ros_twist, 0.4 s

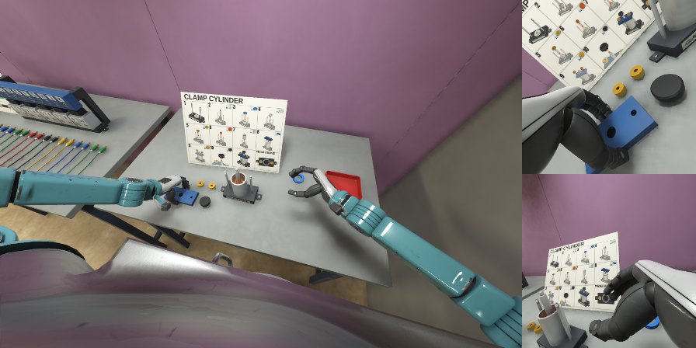R 426 -7 154, 1 87 -50, 98 9 19, 46, tips 15 16 124, 21 77 125, 4 77 125. L 352 412 16, 0 0 -100, -100 -1 0, 52, tips 14 -14 124, 23 -81 125, 6 -81 125. Base. Head 14 54. Camera 103 18 633, 57 14 -81, 25 -97 0

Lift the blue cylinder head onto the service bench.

right_twist: {linear: {x: 0.000, y: 0.000, z: 0.000}, angular: {x: 0.00, y: 0.00, z: 0.00}}
right_gripper: {position: 0.046}
right_thumb: {thumb_x: 0.000, thumb_y: 0.000, thumb_z: 0.000}
right_index: {index_x: 0.000, index_y: 0.000, index_z: 0.000}
right_middle: {middle_x: 0.000, middle_y: 0.000, middle_z: 0.000}
left_twist: {linear: {x: 0.000, y: 0.000, z: -0.006}, angular: {x: 0.00, y: 0.00, z: 0.00}}
left_gripper: {position: 0.057}
left_thumb: {thumb_x: -0.003, thumb_y: 0.074, thumb_z: 0.016}
left_index: {index_x: 0.003, index_y: -0.039, index_z: 0.005}
left_middle: {middle_x: 0.002, middle_y: -0.041, middle_z: 0.009}
cmd_vel: {linear: {x: 0.000, y: 0.000}, angular: {z: 0.000}}
head: {pan: 0.00, tilt: 0.00}
